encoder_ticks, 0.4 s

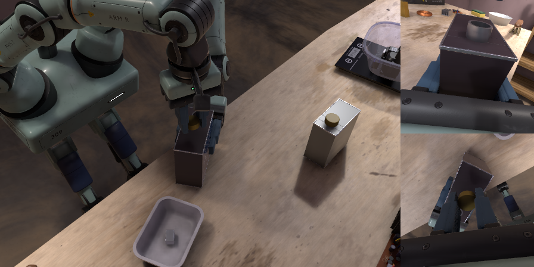R joints -40 45 -29 39 0 97 -140, 455 -16 156, 1 2 -100, -38 -92 -3, 26. L joints 24 29 28 117 103 44 14, 440 8 59, 53 -84 -11, -85 -53 0, 60. Torso joints 275. Camera 836 -399 724, -46 49 -74, 72 69 1
1593,2561,1717,2488,2043,3153,452,26,2316,2382,2367,3379,3220,2549,2210,60,275

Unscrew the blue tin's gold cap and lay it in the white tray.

1701,2561,1675,2510,2093,3056,684,0,2316,2382,2367,3379,3220,2549,2211,50,275
